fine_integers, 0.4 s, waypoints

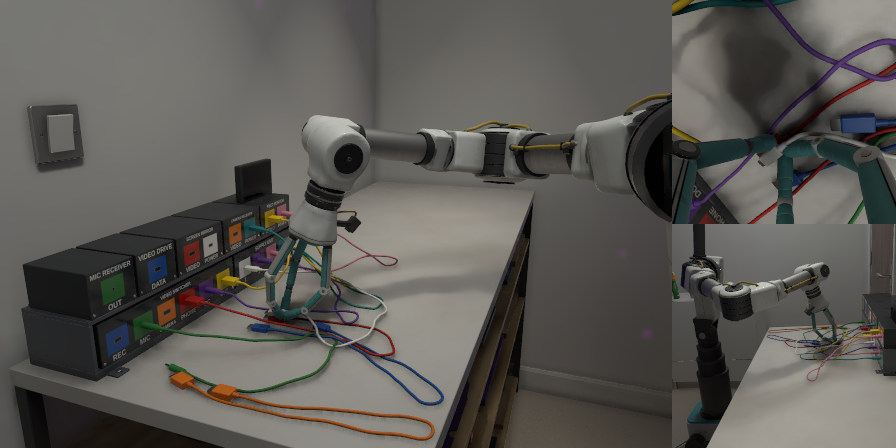R 606 -206 19, 33 5 -94, -48 87 -12, 6, tips 0 -15 199, 3 4 197, -6 5 198. Base. Camera 199 548 393, 37 -89 -25, -93 -38 -1
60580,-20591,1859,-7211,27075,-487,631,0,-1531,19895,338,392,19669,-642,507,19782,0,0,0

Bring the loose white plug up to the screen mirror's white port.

61061,-20731,4350,-7238,27142,-471,0,0,-789,19686,100,16,19584,153,-54,19589,1,0,0
